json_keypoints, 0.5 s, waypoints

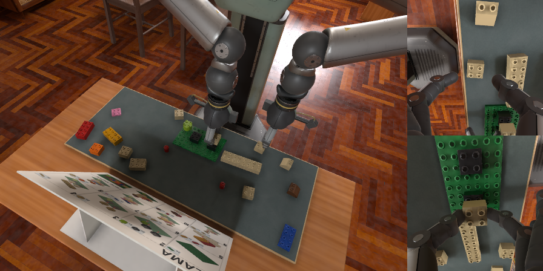R 488 85 74, 0 1 -100, -100 -3 0, 25, tips 0 -22 144, 23 85 143, 0 21 146, -23 85 143. L 417 243 88, 1 0 -100, 100 -9 1, 46, tips 0 32 145, 23 -103 129, 0 -31 146, -23 -102 129. Base. Camera 922 233 688, -55 -23 -80, -45 89 5
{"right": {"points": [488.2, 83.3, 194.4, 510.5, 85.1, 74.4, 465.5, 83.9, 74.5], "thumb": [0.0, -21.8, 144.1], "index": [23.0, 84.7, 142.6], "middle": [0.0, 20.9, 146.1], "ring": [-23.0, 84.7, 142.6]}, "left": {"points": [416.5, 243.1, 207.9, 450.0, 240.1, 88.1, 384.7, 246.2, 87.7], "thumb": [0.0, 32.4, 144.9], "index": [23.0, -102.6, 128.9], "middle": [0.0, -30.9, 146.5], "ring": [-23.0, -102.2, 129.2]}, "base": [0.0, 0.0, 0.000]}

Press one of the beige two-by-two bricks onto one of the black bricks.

{"right": {"points": [490.8, 81.7, 182.7, 506.0, 83.5, 62.7, 475.7, 82.4, 62.7], "thumb": [0.0, -0.3, 135.4], "index": [23.0, 84.6, 142.7], "middle": [0.0, -13.1, 129.1], "ring": [-23.0, 84.6, 142.7]}, "left": {"points": [416.2, 243.9, 207.6, 449.8, 240.9, 87.9, 384.1, 247.0, 87.4], "thumb": [0.0, 32.8, 144.8], "index": [23.0, -102.9, 128.7], "middle": [0.0, -31.0, 146.1], "ring": [-23.0, -101.5, 130.0]}, "base": [0.0, -0.7, 0.000]}
